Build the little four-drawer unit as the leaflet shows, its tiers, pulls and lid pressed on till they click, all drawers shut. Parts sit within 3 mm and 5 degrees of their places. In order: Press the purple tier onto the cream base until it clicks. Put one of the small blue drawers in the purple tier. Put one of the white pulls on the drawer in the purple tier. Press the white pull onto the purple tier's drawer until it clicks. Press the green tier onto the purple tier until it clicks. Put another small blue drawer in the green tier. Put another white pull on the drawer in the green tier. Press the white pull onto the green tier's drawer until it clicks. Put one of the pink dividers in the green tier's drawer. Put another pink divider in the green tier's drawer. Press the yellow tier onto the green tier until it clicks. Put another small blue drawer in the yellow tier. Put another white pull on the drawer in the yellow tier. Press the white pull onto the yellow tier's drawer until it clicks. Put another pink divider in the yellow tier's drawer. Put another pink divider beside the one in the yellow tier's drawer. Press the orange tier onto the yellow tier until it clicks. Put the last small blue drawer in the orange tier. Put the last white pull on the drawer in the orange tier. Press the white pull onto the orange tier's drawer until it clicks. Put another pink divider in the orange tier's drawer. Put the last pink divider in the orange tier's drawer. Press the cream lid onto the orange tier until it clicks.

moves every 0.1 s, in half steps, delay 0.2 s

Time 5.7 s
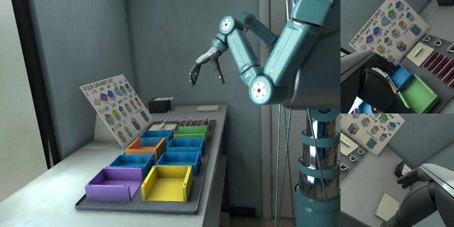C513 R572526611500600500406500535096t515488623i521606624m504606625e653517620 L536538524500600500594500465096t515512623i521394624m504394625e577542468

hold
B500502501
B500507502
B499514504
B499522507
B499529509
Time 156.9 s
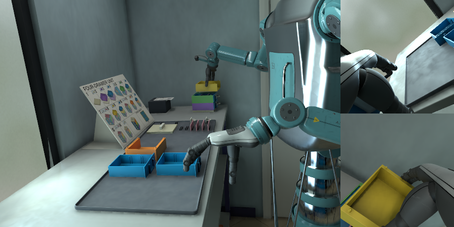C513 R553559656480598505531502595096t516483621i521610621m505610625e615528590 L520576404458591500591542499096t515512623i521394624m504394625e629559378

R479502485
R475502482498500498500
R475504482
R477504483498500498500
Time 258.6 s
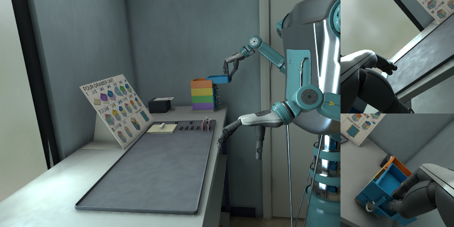C513 R579549638481598506409480535000t515540624i521551626m503552625e659549597 L545576436458591501591542497096t515512623i521394624m504394625e654559408

R462512514
R458508515502500502500
R455506517
R458506515
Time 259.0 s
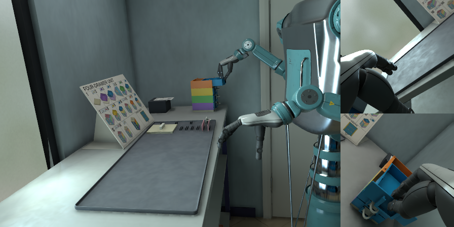C513 R572552642481598507408480535000t515540624i521551626m503552625e655548600 L545576436458591501591542497096t515512623i521394624m504394625e654559408

R466504513502500502500
R476502509
R482500506500500502500
R487500505
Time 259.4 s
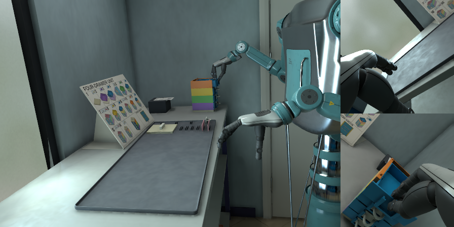C513 R563553645480598507409479535000t515540624i521551626m503552625e649547604 L545576436458591501591542497096t515512623i521394624m504394625e654559408

R489502504
R489502504
hold
hold
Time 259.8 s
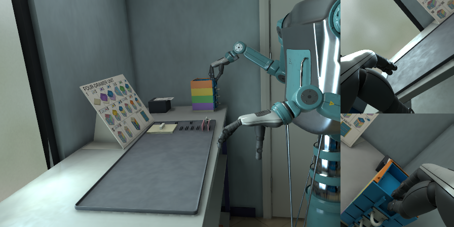C513 R560553646479598507409478535000t515540624i521551626m503552625e647547605 L545576436458591501591542497096t515512623i521394624m504394625e654559408

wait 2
Rt503521492i498483493m502493496
Rt500501500i500499500m500499500
Rt500499500i499501500m500501500
Rt499499499i498502500m499502500
Rt500499499i500502500m499503499
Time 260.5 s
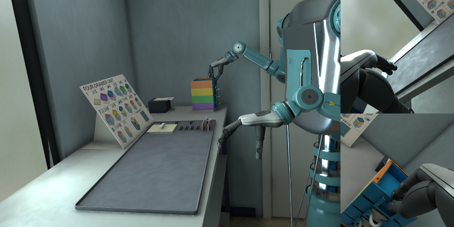C513 R560553646479598507409478535000t515538624i523551626m504552625e647547605 L545576436458591501591542497096t515512623i521394624m504394625e654559408

Rt500499499i500504500m499503499
Rt501493500i500514499m500509500
Rt501492500i500516498
Rt501494500i500516499m502506501
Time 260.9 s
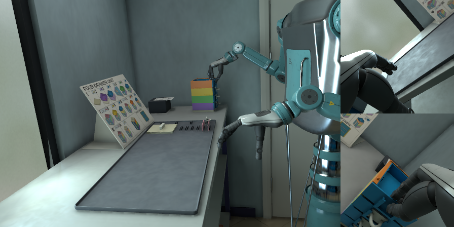C513 R560553646479598507409478535003t515535624i521551626m502554625e647547605 L545576436458591501591542497096t515512623i521394624m504394625e654559408

Rt500499500i500504499
R500488498t500502500i500498501
R499466496i500495500
R494450480500500498500t500505500m500497500
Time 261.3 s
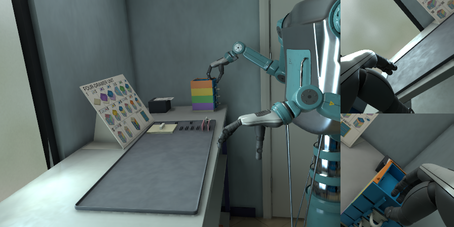C513 R560553646479598507409478535021t515529624i521567625m504562625e647547605 L545576436458591501591542497096t515512623i521394624m504394625e654559408

R487450454499498496500i500495500
R481464428497496493500
R475486409497494493500t500502499i500497499m500498499
R470512401497494493500t501512496i500492497m500495498
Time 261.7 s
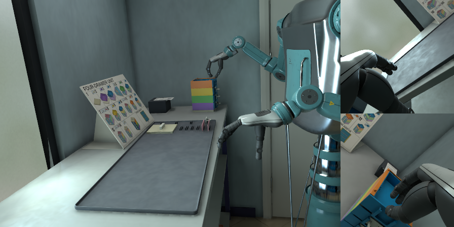C513 R559545641480598507408479534013t515533624i521562625m504560625e645544609 L545576436458591501591542497096t515512623i521394624m504394625e654559408

R470538405497494493500t500501500i500499500m500499500
R471554410497496493500t500507498i500494499m500497499
R470562412497496495500t501512495i500491497m500496498
R468562413497496495500t499496502i500503501m500502501
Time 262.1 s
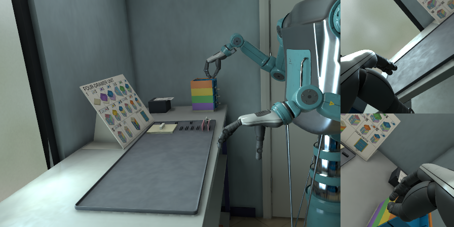C513 R553547621485599505406485531000t516540622i521555624m504556624e642544609 L545576436458591501591542497096t515512623i521394624m504394625e654559408

R467564415497494493500
R467566417496492491500
R467566417496492491500t500496501
R469564417498494491500
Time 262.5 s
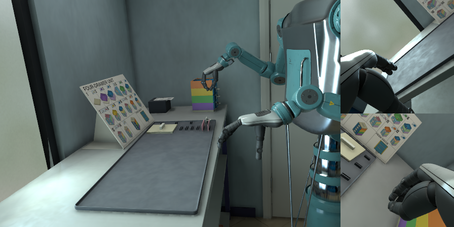C513 R547560603490599503405490528003t515539623i521556625m504557625e638548606 L545576436458591501591542497096t515512623i521394624m504394625e654559408

R469564417498494491500
R471558426497494493500
R476546442497496495500
R486530462498498498500
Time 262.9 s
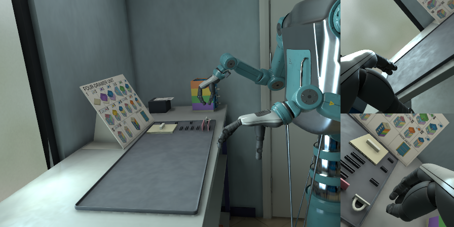C513 R540574585497600501403497524009t515535624i521559625m504559625e629554599 L545576436458591501591542497096t515512623i521394624m504394625e654559408

R494512482
hold
hold
hold
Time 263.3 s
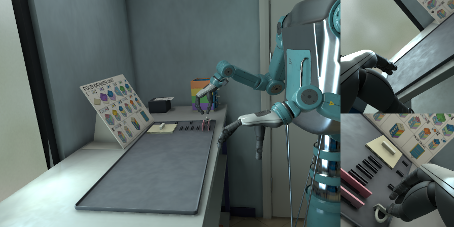C513 R537581576500600500402500522009t515535624i521559625m504559625e625557594 L545576436458591501591542497096t515512623i521394624m504394625e654559408

hold
R502500500
hold
R502500502
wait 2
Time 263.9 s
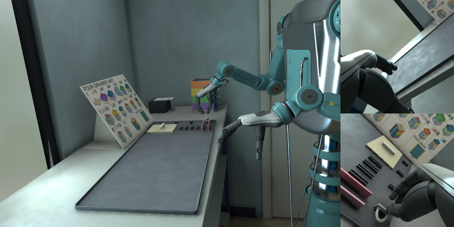C513 R537581576499600500402499522009t515535624i521559625m504559625e625557594 L545576436458591501591542497096t515512623i521394624m504394625e654559408

hold
R504516501500498498500
R507530504
R505534503
R502528500
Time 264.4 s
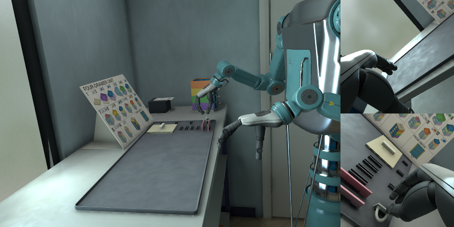C513 R537582576500600500402500522009t515535624i521559625m504559625e626557594 L545576436458591501591542497096t515512623i521394624m504394625e654559408

R500520500
R500512500
hold
hold
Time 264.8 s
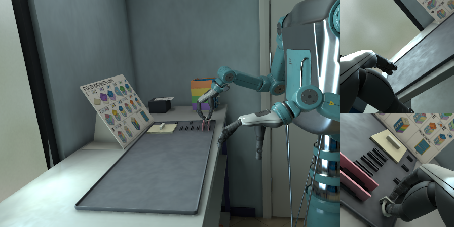C513 R538588577500600500402500521009t515535624i521559625m504559625e629558594 L545576436458591501591542497096t515512623i521394624m504394625e654559408

Rt501501501i500497500m500497500
R500502500t501504501i500495500m500495500
Rm500495500
Rt500505500i500494500m500494500
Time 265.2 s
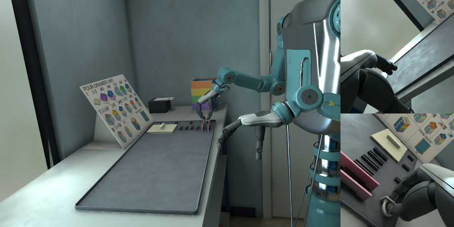C513 R538589577500600500402500521006t515537624i521558625m504557626e629558593 L545576436458591501591542497096t515512623i521394624m504394625e654559408

Rt500504499i500498499m500498499
Rt501510496i500494497m500496498
Rt502517493i499490495m501495496
Rt502518492i499488495m501493496
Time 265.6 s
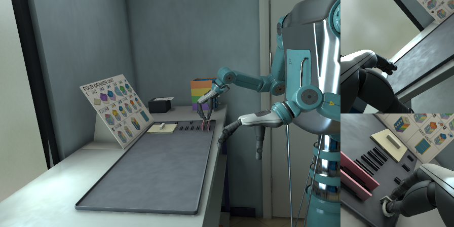C513 R538589577500600500402500521000t515539625i521554626m504554626e629558593 L545576436458591501591542497096t515512623i521394624m504394625e654559408

R500498500
R500488500t502517493
R500476500
R500466500
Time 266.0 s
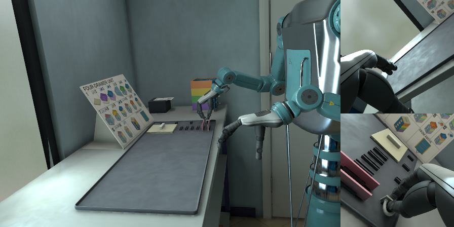C513 R538589577500600500402500521000t515541624i521554625m505554625e629558593 L545576436458591501591542497096t515512623i521394624m504394625e654559408

R500462500
R500462500
R500464500
R500478500
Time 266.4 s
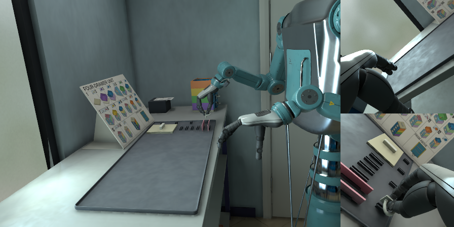C513 R538581577500600500402500521000t515541624i521554625m505554625e627557595 L545576436458591501591542497096t515512623i521394624m504394625e654559408

R500492500
hold
hold
R512486521
R525470544500502500500
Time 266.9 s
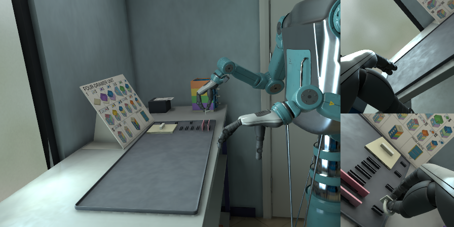C513 R538577577500600500402500521000t515541624i521554625m505554625e625556596 L545576436458591501591542497096t515512623i521394624m504394625e654559408

R537458563500504500500
R543450575500504500500
R546446582502504500500
R545444584502506500500
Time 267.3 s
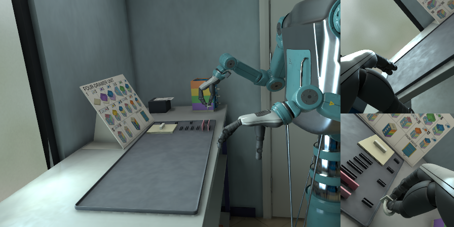C513 R543572585500600500403500523000t515541624i521554625m505554625e630553601 L545576436458591501591542497096t515512623i521394624m504394625e654559408

R543444585500506500500
R543444585500504500500
R540444587502504500500
R538446586502506500500
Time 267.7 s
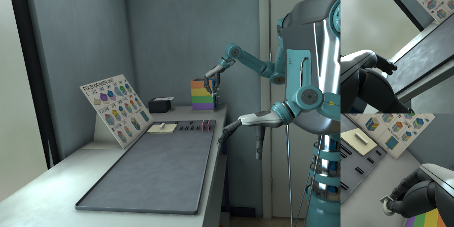C513 R552560602499600500403499526000t515541624i521554625m505554625e639546607 L545576436458591501591542497096t515512623i521394624m504394625e654559408

R533450591502506500500
R528456596502506500500
R517468600500506500500
R507480598500506500500
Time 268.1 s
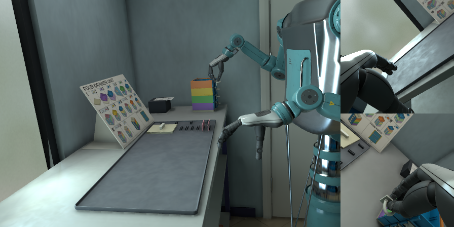C513 R560548621498600501404498529000t515541624i521554625m505554625e643542611 L545576436458591501591542497096t515512623i521394624m504394625e654559408

R498492584
R494500564502504500500
R495504534
R498502510
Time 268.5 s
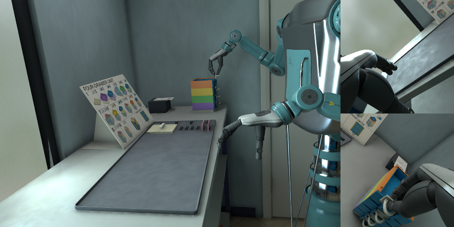C513 R562544641498600500405498533000t515541624i521554625m505554625e642537615 L545576436458591501591542497096t515512623i521394624m504394625e654559408

R500500500502500500500
R500500500
hold
R500506498502500502500
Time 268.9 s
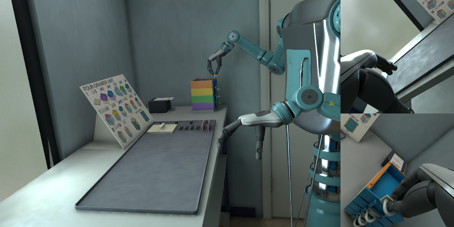C513 R562544646498600501406497534000t515541624i521554625m505554625e641536616 L545576436458591501591542497096t515512623i521394624m504394625e654559408

R498510498502502502500
R498510498502502502500
R498508500
R498508502
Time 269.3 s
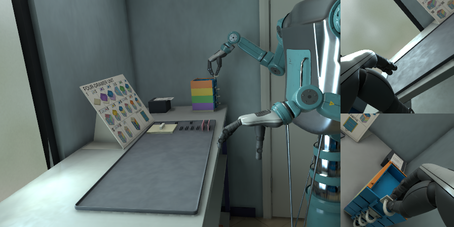C513 R561545645496600502406496534000t515541624i521554625m505554625e641537615 L545576436458591501591542497096t515512623i521394624m504394625e654559408

R498510502
R500508500
R500508500
R500508500
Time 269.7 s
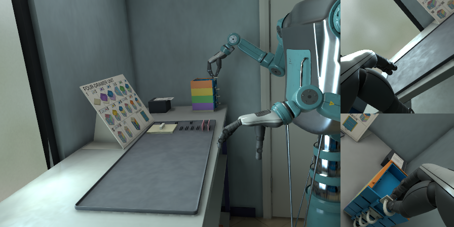C513 R561547646496600502406495534000t515541624i521554625m505554625e642538614 L545576436458591501591542497096t515512623i521394624m504394625e654559408

R500508500
hold
hold
hold
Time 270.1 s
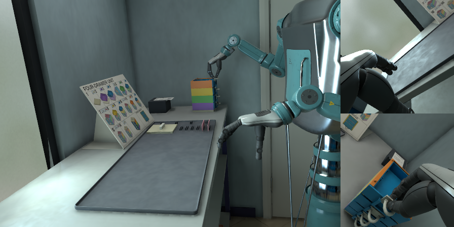C513 R561549646496600502406495534000t515541624i521554625m505554625e642539614 L545576436458591501591542497096t515512623i521394624m504394625e654559408

Rt501508498i500494498m500496499
Rt500499500i500499500m500499500
Ri500501500m500501500
Rt500499500i500502500m500502500
Rt500499500i500503500m500503500
Rt500498500i500503500m500503500
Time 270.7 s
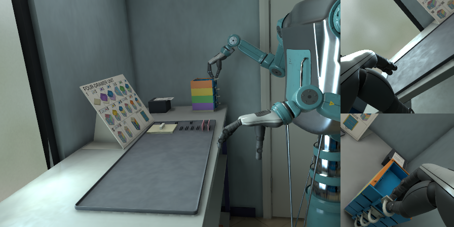C513 R561549646496600502406495534001t515539624i521554626m505554626e642539614 L545576436458591501591542497096t515512623i521394624m504394625e654559408

hold
Rt500498499
hold
Rt500499500
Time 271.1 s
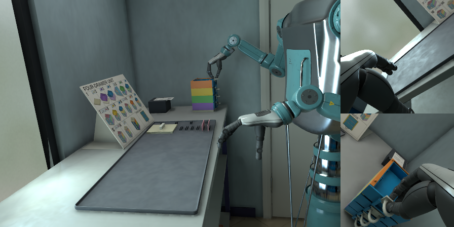C513 R561549646496600502406495534005t515537624i521558625m505558626e642539614 L545576436458591501591542497096t515512623i521394624m504394625e654559408

R500498500t500495501i500504500m500505500
R498492500t500489501i500510500m500510500
R494490501498500498500t500484500i500515500m500515500
R489496502496500491500t500481500i500518500m500518500
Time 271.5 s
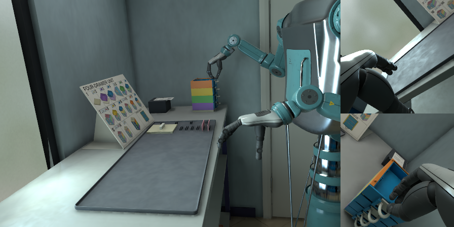C513 R561549646496600502406495534008t515536624i521559625m505559626e642539614 L545576436458591501591542497096t515512623i521394624m504394625e654559408

R487504501495500487500t500484500i500515500m499515500
R485504501495502487500
R484504500495502487500
R485504501495500487500
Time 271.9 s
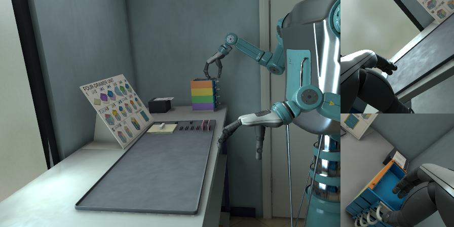C513 R559548646502600500406502534046t515517625i521577625m505578626e639535617 L545576436458591501591542497096t515512623i521394624m504394625e654559408

R485506501495500487500
R485506501495502487500
R485504501495502487500
R485504501495500487500
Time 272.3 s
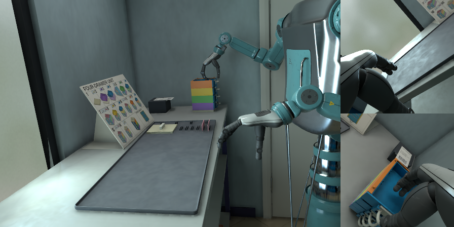C513 R557549646512599496407512535055t515512625i521581625m504582626e635529621 L545576436458591501591542497096t515512623i521394624m504394625e654559408

R489508502496500489500
R495514503
R500518502
R500520500
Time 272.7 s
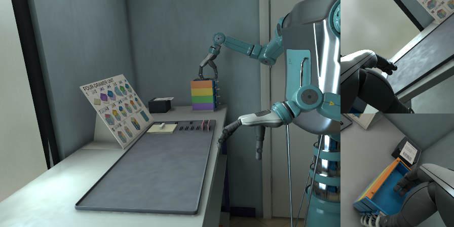C513 R554550646521597492409523535055t515512625i521581625m504582626e630523624 L545576436458591501591542497096t515512623i521394624m504394625e654559408

R500518500
R500514500
R500512500
R500514500
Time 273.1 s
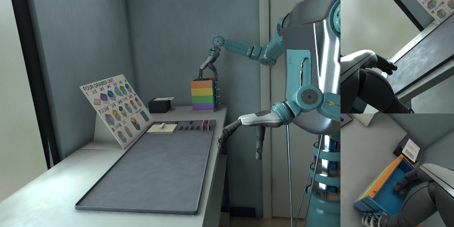C513 R554554646522597492409523535055t515512625i521581625m504582626e631525623 L545576436458591501591542497096t515512623i521394624m504394625e654559408

R500518500t500502500
R500522500t500503500i500501500
R502528500t500504500
R502534500t501506500
